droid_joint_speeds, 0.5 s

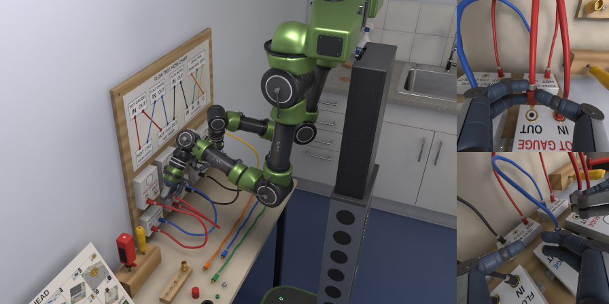R joints -37 5 106 -11 -110 -31, 471 77 1082, 38 48 -79, 26 77 58, 24, tips 0 -21 130, 12 20 130, -12 20 130. L joints -8 -2 110 -41 -97 -91, 493 241 1057, 20 -1 -98, 7 100 0, 7, tips 0 11 126, 12 -13 131, -12 -13 131. Torso joints 841. Base. Camera -260 1354 2106, 36 -76 -54, -91 -42 -1

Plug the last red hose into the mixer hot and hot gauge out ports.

[0.00, -0.01, 0.01, -0.03, 0.00, -0.04, 0.81, 0.000, 0.000, 0.000, 0.000, 0.000, 0.000, 0.000, 0.000, 0.000, -0.01, -0.01, -0.01, -0.01, 0.01, 0.00, 1.00, 0.000, 0.000, 0.000, 0.000, 0.000, 0.000, 0.000, 0.000, 0.000, 0.000, 0.000, 0.000, 0.000]
